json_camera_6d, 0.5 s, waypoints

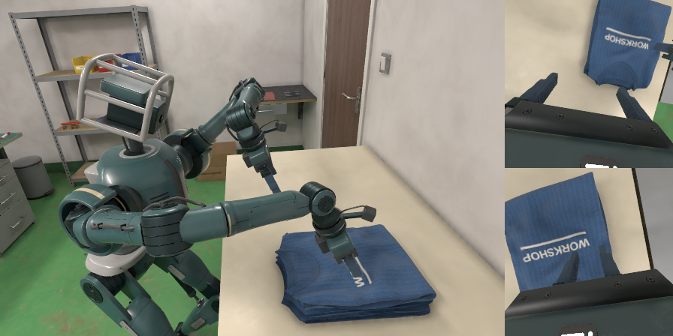R 234 226 724, 48 78 40, 5 43 -90, 38. L 62 37 869, 44 79 42, 5 45 -89, 110. Base. Camera 1467, -6 -90 -44
{"right": {"position": [0.234, 0.226, 0.724], "rotation": [0.874, -0.454, -0.175, 0.045, 0.434, -0.900], "gripper": 0.038}, "left": {"position": [0.062, 0.037, 0.869], "rotation": [0.896, -0.414, -0.160, 0.049, 0.451, -0.891], "gripper": 0.110}, "base": [0.000, 0.000, 0.000]}

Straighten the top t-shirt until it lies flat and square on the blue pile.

{"right": {"position": [0.179, 0.189, 0.688], "rotation": [0.884, -0.436, -0.167, 0.045, 0.436, -0.899], "gripper": 0.070}, "left": {"position": [0.062, 0.037, 0.869], "rotation": [0.896, -0.415, -0.160, 0.049, 0.451, -0.891], "gripper": 0.110}, "base": [0.000, 0.000, 0.000]}
